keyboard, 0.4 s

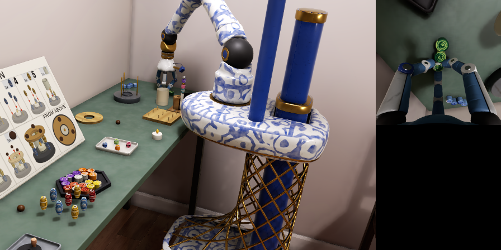R -50 600 1859, 0 100 0, -91 0 -42, 17, tips 0 -17 146, 14 8 146, -15 8 146. Base. Camera 1405, 4 39 92, 99 -10 0

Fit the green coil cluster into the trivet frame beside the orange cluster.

> r21 x15
